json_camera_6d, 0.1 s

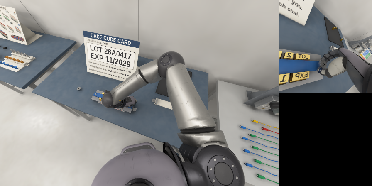R -59 74 643, -1 51 86, 87 -41 26, 21, tips 12 21 104, 20 54 105, 5 56 105, -8 35 47. Base. Head -10 59. Camera 646, 0 -52 -86
{"arm": {"position": [-0.059, 0.074, 0.643], "rotation": [-0.488, -0.751, 0.445, 0.873, -0.412, 0.260], "gripper": 0.021, "thumb": [0.012, 0.021, 0.104], "index": [0.020, 0.054, 0.105], "middle": [0.005, 0.056, 0.105], "ring": [-0.008, 0.035, 0.047]}, "base": [0.000, 0.000, 0.000], "head": [-0.181, 1.027]}

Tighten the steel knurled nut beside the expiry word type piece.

{"arm": {"position": [-0.057, 0.074, 0.642], "rotation": [0.049, -0.858, 0.511, 0.999, 0.045, -0.021], "gripper": 0.006, "thumb": [0.014, 0.033, 0.101], "index": [0.019, 0.050, 0.104], "middle": [0.005, 0.051, 0.103], "ring": [-0.008, 0.035, 0.047]}, "base": [0.000, 0.000, 0.000], "head": [-0.182, 1.027]}
